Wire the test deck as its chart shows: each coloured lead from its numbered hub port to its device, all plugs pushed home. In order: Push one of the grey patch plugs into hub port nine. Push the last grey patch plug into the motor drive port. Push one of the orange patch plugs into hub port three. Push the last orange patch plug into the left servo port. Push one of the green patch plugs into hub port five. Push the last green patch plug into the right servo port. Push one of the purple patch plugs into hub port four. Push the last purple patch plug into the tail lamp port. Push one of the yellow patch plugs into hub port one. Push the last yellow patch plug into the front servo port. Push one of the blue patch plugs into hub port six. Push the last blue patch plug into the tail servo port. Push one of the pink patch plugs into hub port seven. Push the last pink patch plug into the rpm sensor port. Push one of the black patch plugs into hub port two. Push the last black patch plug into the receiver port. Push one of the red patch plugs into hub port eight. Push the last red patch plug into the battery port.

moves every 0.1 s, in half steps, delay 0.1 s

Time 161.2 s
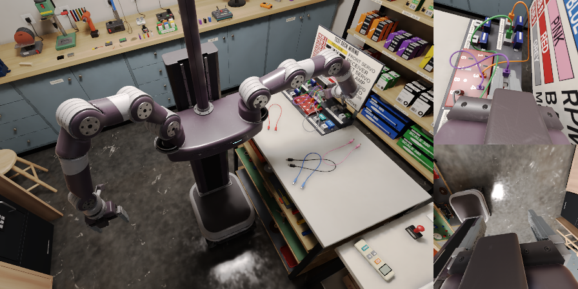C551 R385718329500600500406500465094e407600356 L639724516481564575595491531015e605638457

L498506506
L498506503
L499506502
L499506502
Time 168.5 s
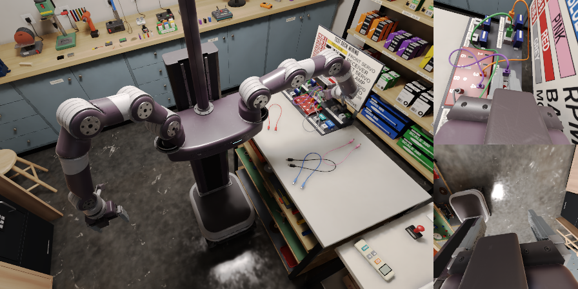C551 R385718329500600500406500465094e407600356 L639724516483564575595490530015e605638456

L500506500499502502500
L501506498499498502500
L497506500499496502500
L496506502497494500500
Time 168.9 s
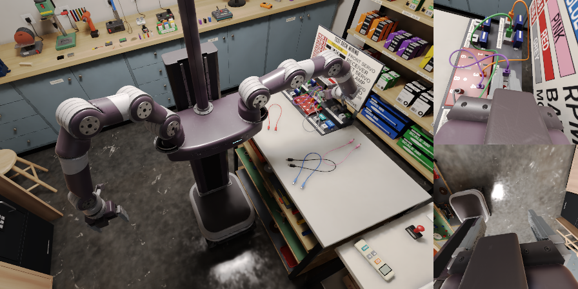C551 R384718329500600500406500465094e407600356 L639724516481563576595491531015e605639456

L494506501497494500500
hold
hold
L497506500497498500500
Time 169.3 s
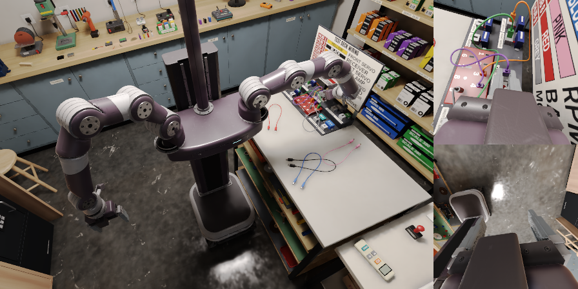C551 R385718329500600500406500465094e407600356 L639724516479563575594491534015e605640456

hold
hold
L496506502500502500500
hold
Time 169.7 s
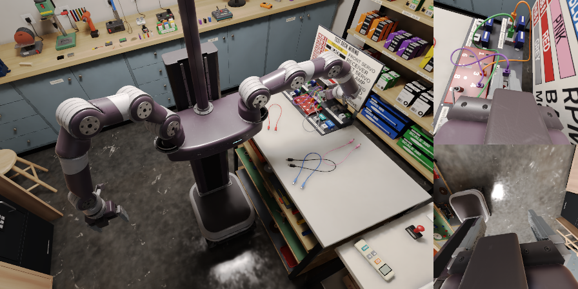C551 R384718329500600500406500465094e407600356 L639724516478563575593491535015e605641456

L496506505497500500500
hold
hold
hold
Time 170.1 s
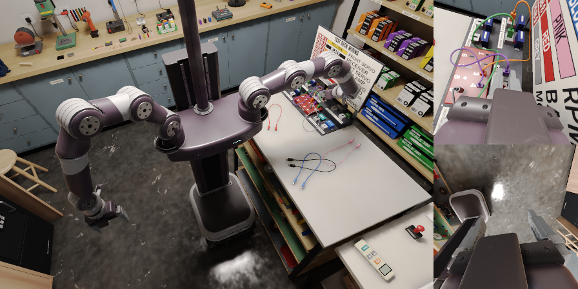C551 R384718329500600500406500465094e407600356 L639724516479563575594491534015e605640456

L496510505499496502500
L496514505499494502500
L496516505500494500500
L496516505500494500500
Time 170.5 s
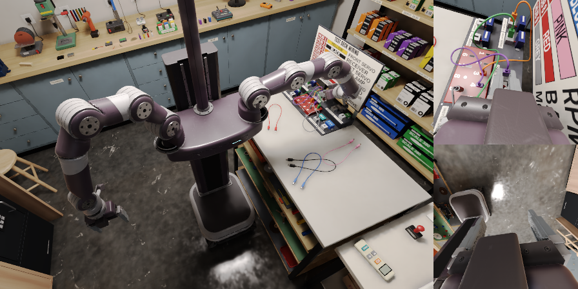C551 R384718329500600500406500465094e407600356 L639724516477563574593491536015e605642456

L496516505
L496518505
hold
hold
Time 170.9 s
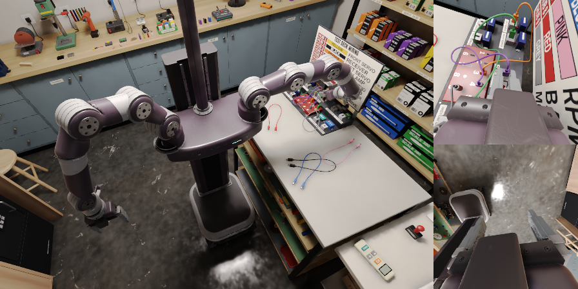C551 R384718329500600500406500465094e407600356 L639724516476562575592490538015e606644456

hold
L496518505494500501500
L496518505494504501500
L496518505497508500500
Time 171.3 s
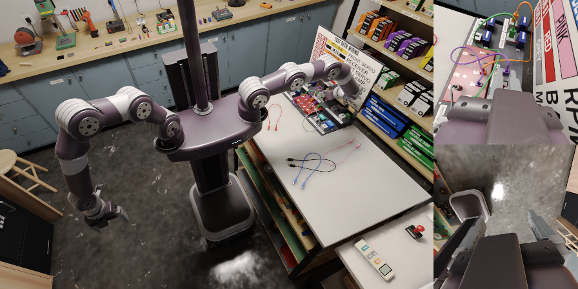C551 R384718329500600500406500465094e407600356 L639725516476562574592490537015e606644456

L496518505497508500500
L495518504496508502500
L494516505494510501500
L494518505496508499500
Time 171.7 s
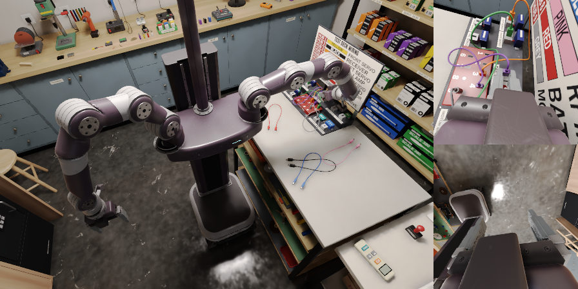C551 R384718329500600500406500465094e407600356 L639725516481562576595491531015e605642456

L494518505497506500500
L495520504496506502500
hold
hold
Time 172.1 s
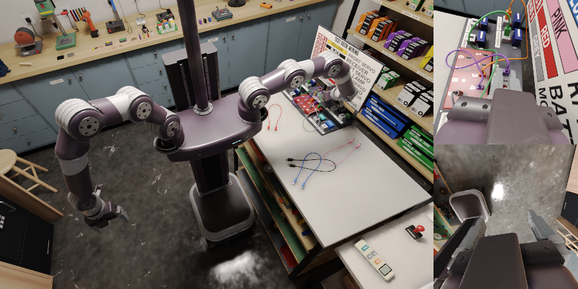C551 R384718329500600500406500465094e407600356 L639725516485562577596490526015e605640456

hold
L494512505
L494502505
L494498505
hold
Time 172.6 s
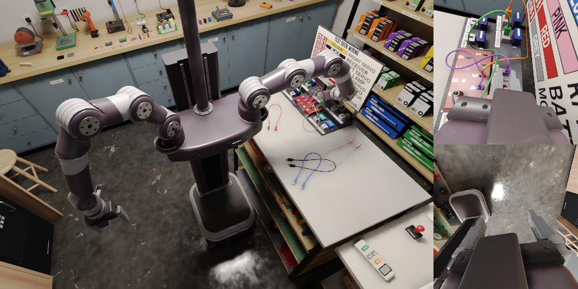C551 R385718329500600500406500465094e407600356 L639725516485563576596491526015e604638456

L495500504
hold
hold
hold
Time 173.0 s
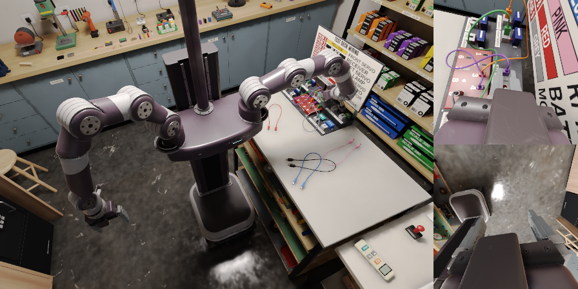C551 R385717329500600500406500465094e407600356 L639725516485564576596491526015e604638457

L499498502500500500500
hold
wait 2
L498498499
hold
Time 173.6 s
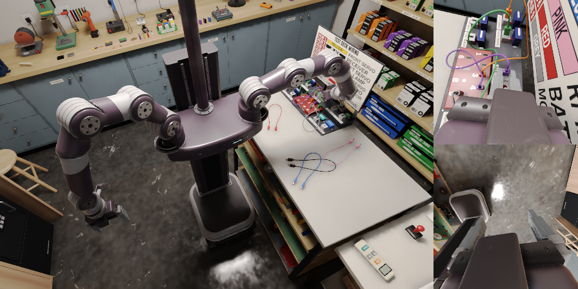C551 R385717329500600500406500465094e407600356 L639725516485564575596491526015e604638457

hold
hold
L499498502500500500510
hold
hold
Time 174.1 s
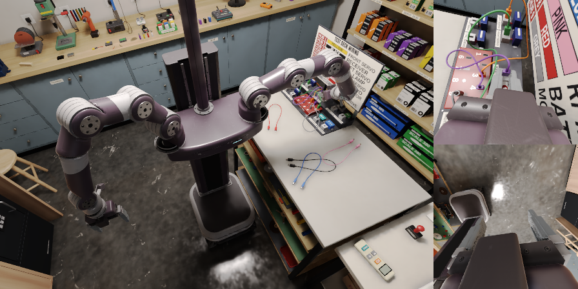C551 R385717329500600500406500465094e407600356 L639725516485564576596491526025e604638456

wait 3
L498494496
L497476485
L494452472
L489422461
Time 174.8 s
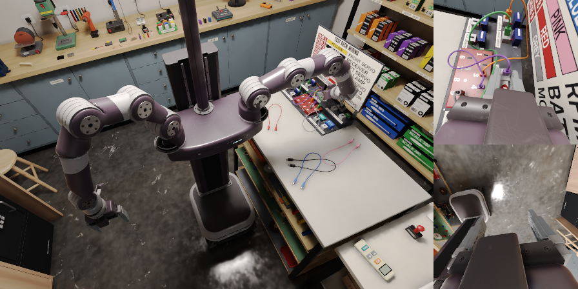C551 R385717329500600500406500465094e407600356 L639723515485564576596491526025e604636456

L483400459
L474388468
L463386476
L443396476
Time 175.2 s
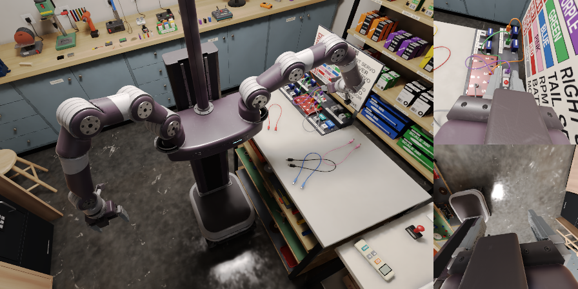C551 R385717329500600500406500465094e407600356 L636704507486564576596491526025e599617450

L426418465
L422448440498504496500
L432476417493512490500
L446496403483520482500
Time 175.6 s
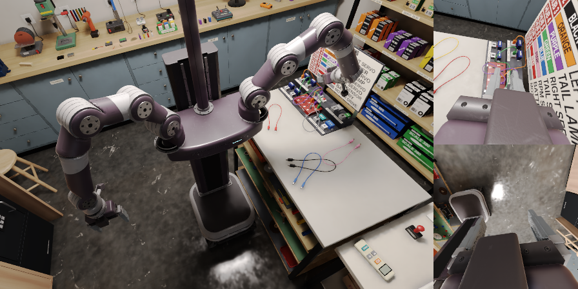C551 R385717329500600500406499465094e407600356 L622687498489564576597489523025e587597444

L458506397477526477500
L465512398470530477500
L467516399463530479500
L466520403455532483500
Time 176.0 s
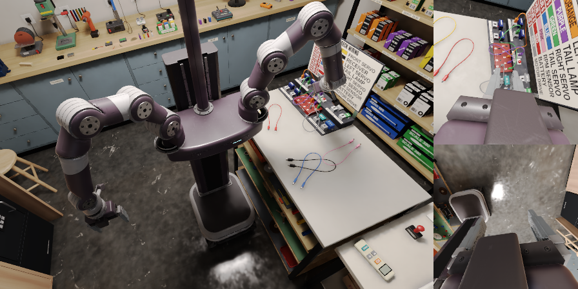C551 R384718329500600500406500465094e407600356 L614688476514574565597475507025e571585435

L465520408450532487500
L463520411446530491500
L460520414444528497500
L459520415444526504500
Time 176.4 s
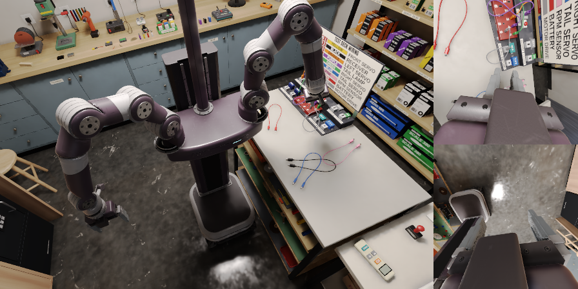C551 R384718329500600500406500465094e407600356 L607691456536588532593464495025e555580434

L461520417441524510500
L460520418442524516500
L460518418443522522500
L458520417446520527500
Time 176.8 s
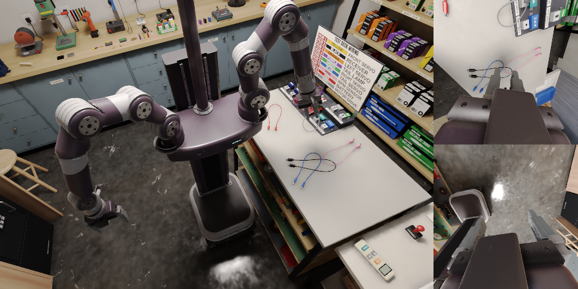C551 R384718329500600500406500465094e407600356 L598696438533594489594466491025e548581437

L454520412448520531500
L451520409452520536500
L448520410456518537500
L452520418466514532500
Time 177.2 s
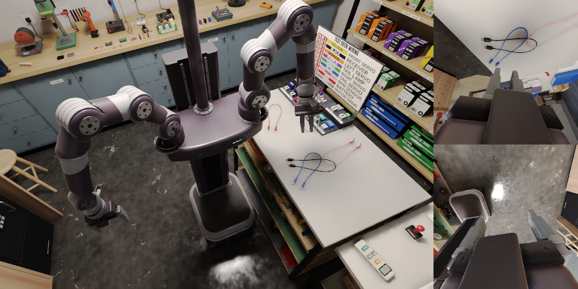C551 R384718329500600500406500465094e407600356 L589700419508587452598484487025e561585441

L458518427475510526500
L470512447484506518500
L480506464490504510500
L489502484
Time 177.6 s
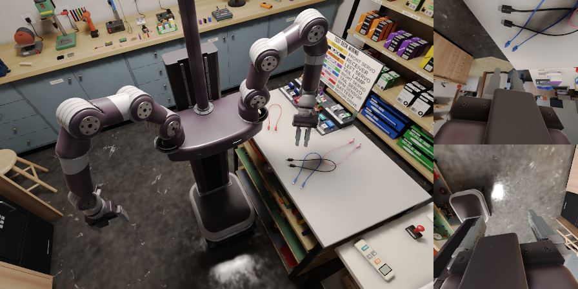C551 R385718329500600500406500465094e407600356 L580704403488576437598499480025e573593438

hold
hold
hold
B499500500
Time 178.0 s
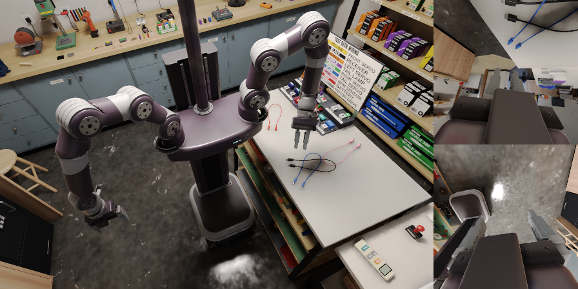C551 R384718329500600500406500465094e407600356 L579704401486575435598500479025e574594438

B495500500
B487500500
B477500500
B468500500
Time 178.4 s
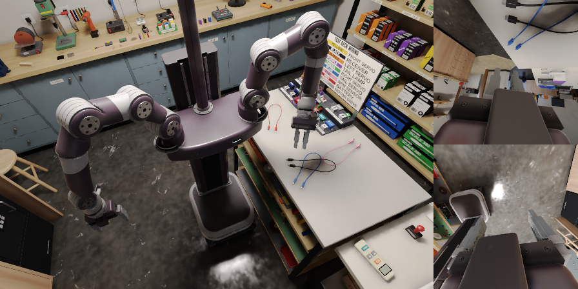C551 R384718330500600500406500465094e406600358 L579705402486575435598500479025e573594440

B459500500
B452499500
B446499500
B440500501
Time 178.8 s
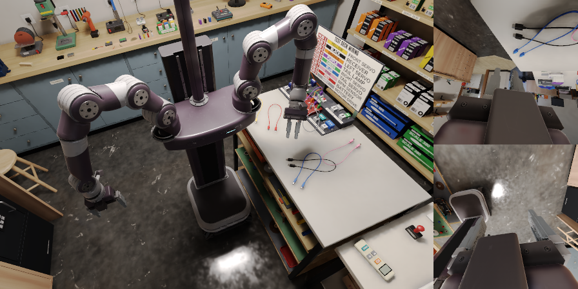C551 R377718347500600500406500465094e399600374 L572704419486575435598500479025e567594456

B436500501
B432500500
B432499500
B430499500
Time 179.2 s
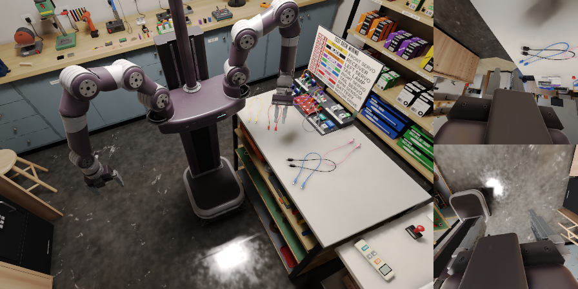C551 R369718368500600500407500465094e390600399 L563704441486575435598500480025e557594481

B430500500
B433500500
B435499500
B440499500
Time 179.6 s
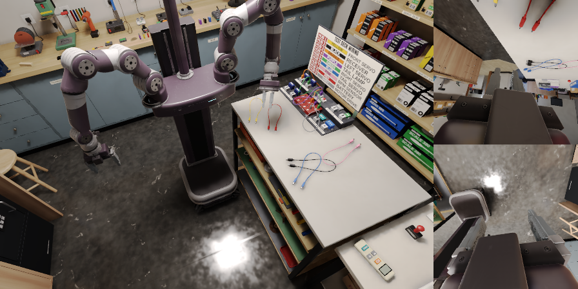C551 R357718400500600500406500465094e379600427 L551704473486575435598500480025e546594509

B444500500
B452500501
B460500501
B467500500
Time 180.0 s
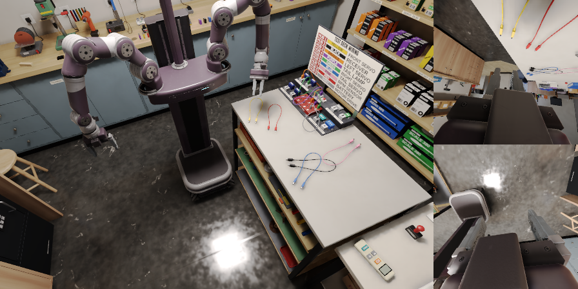C551 R348717423500600499407500464094e370600449 L542704496486575435598500480025e537594531

B475500500
B484500500
hold
hold
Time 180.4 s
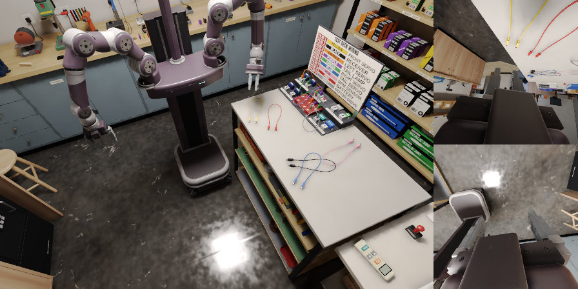C551 R344717433500600499407500464094e366600459 L538704506486575435598500480025e533594542

hold
hold
hold
hold
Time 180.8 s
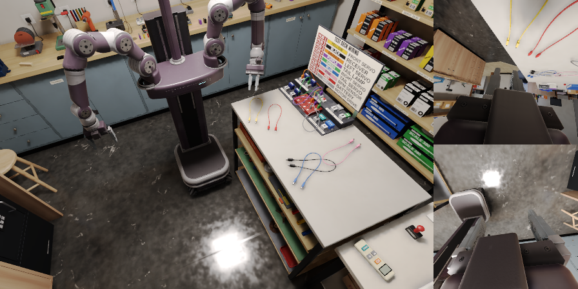C551 R344718433500600500407500464094e366600460 L538704505486575435598500480025e533594542

L496514489500500500521
L492534474497502500500
L489554456496502502500
L486566446494502501500
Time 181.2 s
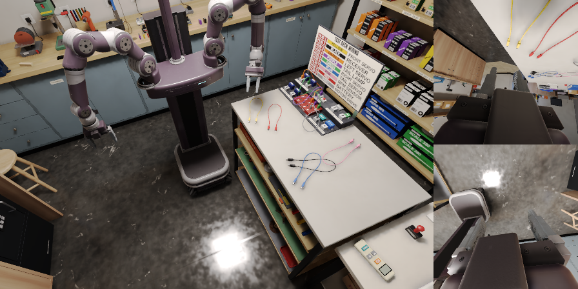C551 R344718433500600500407500464094e366600460 L537708503486574435598500479046e536597540

L484574445493504500500
L485576448492504501500
L488574460
L493568477496500499500
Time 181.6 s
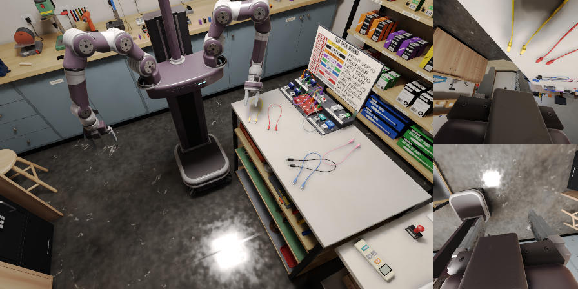C551 R344718433500600500407500464094e366600460 L535721492483571432597500476046e544614531

L495550491
L497532500
L499516502
hold
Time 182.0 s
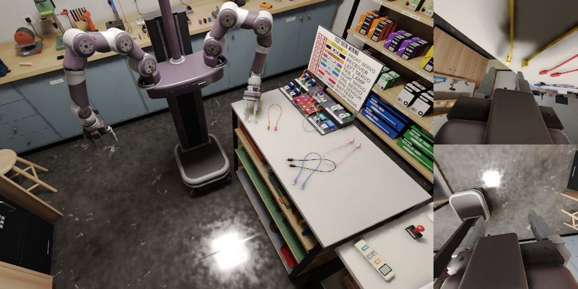C551 R344718433500600500407500464094e366600460 L534735487482569430597500476046e548627528

hold
hold
L502502501500500500478
L503506500503500500500
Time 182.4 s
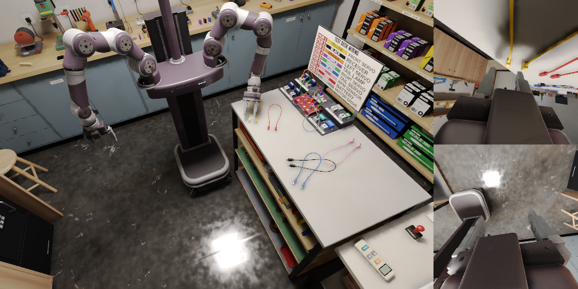C551 R344718433500600500407500464094e366600460 L534736487483569430597500476046e548627528

L504508498
L501508498
L500510500
L499510502
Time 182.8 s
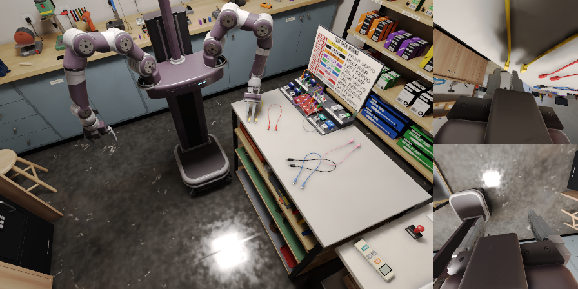C551 R344718433500600500407500464094e366600460 L534737487483570431597500476024e548629526

L500510503
L502510501
L500510500
L499510502
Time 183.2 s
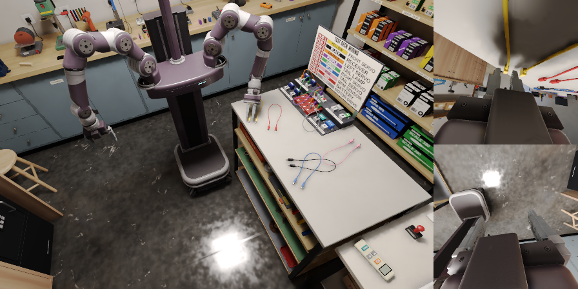C551 R344718433500600500407500464094e366600460 L534740487483570431597500476024e549631526

L499512502
L500512503
L500510503
L500500500
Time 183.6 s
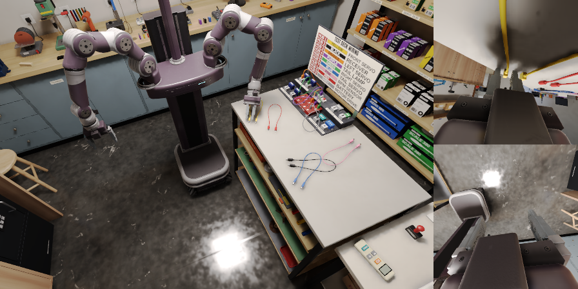C551 R344718433500600500407500464094e366600460 L534742487483570430597500476024e549634526

hold
L502500501
hold
hold
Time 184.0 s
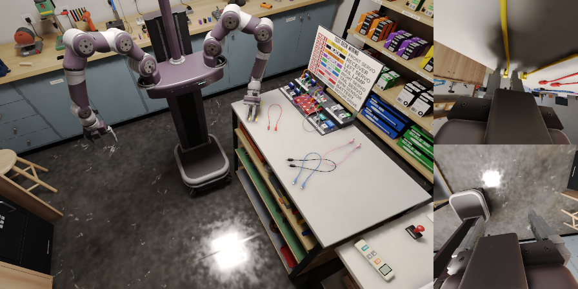C551 R344718433500600500407500464094e366600460 L534742487483570430597500476024e549633526

hold
L500500503500500500476
hold
hold
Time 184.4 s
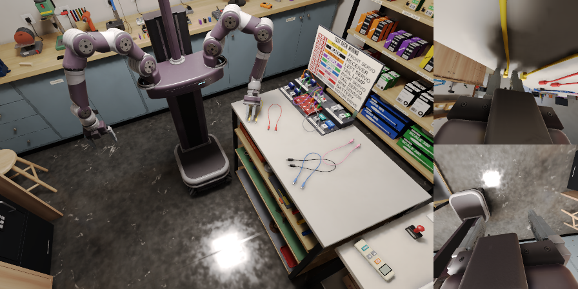C551 R344718433500600500407500464094e366600460 L534742487483570430597500476015e549633526

hold
hold
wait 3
L500492500
L500470503501500498500
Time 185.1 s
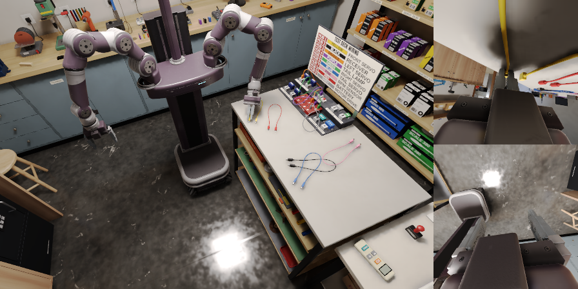C551 R344718433500600500407500464094e366600460 L534742487483570430597500476008e549633526

L503442500502500494500
L509416492505504486500
L515400484511506479500
L522398474516508469500
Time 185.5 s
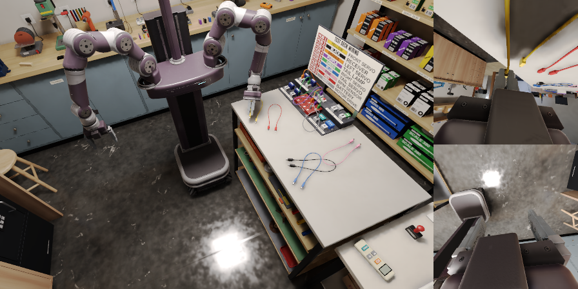C551 R344718433500600500407500464094e366600460 L535731486487573433597495475008e544620525

L530400465518510463500
L533404460521508460500
L536404460523508457500
L538408461526508457500
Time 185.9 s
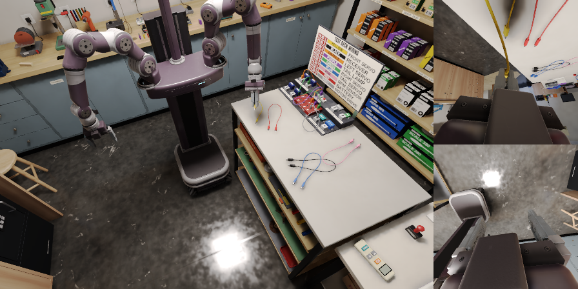C551 R344718433500600500407500464094e366600460 L540712481501582443592478469008e522595520

L537410462526508457500
L535410461526506457500
L534406463527506458500
L534404466526506460500
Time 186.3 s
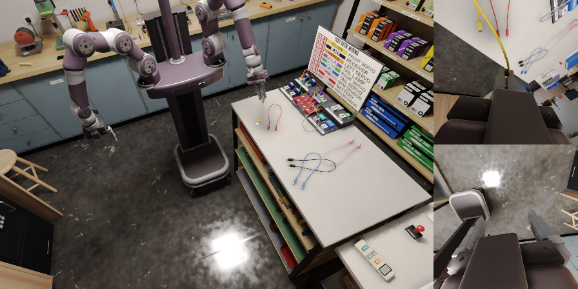C551 R344718433500600500407500464094e366600460 L548689471529587461578455457008e504582521

L533400467525508461500
L529396472524508466500
L523390477523510470500
L515388487521512476500
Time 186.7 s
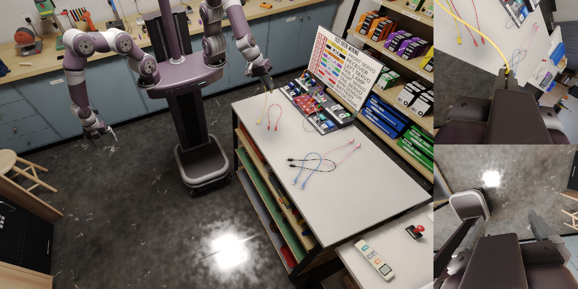C551 R344718433500600500407500464094e366600460 L554668464552582475561445443008e498574522

L513386493518512483500
L519390492515514491500
L529402489512516497500
L542424482510514500500
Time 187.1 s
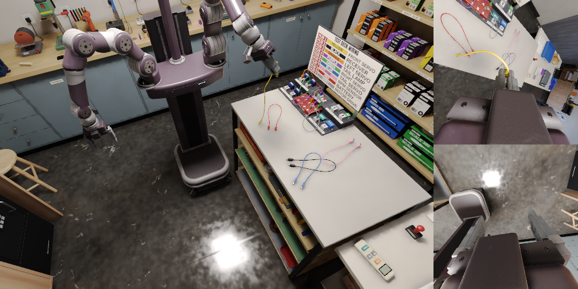C551 R344718433500600500407500464094e366600460 L557643462560578481548446431008e493571528

L550448478507512500500
L545474481503508500500
L534490488500506500500
L518496496
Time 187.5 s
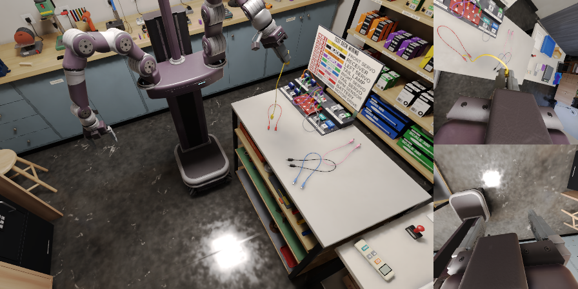C551 R344718433500600500407500464094e366600460 L566632458558579481542451424008e496572525

hold
hold
hold
hold
